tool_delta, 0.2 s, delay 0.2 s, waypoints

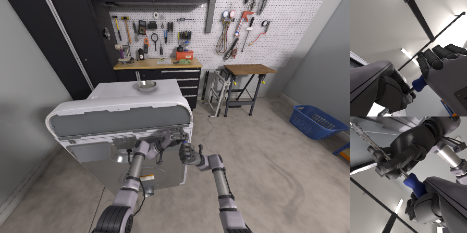R 58 418 310, 1 -99 -12, -100 0 -6, 0, tips 20 63 108, 22 40 65, 5 37 65, -11 35 61, -27 37 54. L 59 479 394, 98 3 17, -3 100 -1, 0, tips 12 -44 123, 20 -46 124, 5 -50 125, -10 -43 120, -29 -54 109. Base. Head 0 40. Camera 1385, 0 65 76, 100 0 0

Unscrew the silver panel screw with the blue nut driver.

R499546483407482507500t505520481i500502497m500507502r500503495l500498501 L494497493500499501500t510461476i498523487m500511494r500502499l500501500 B500500499
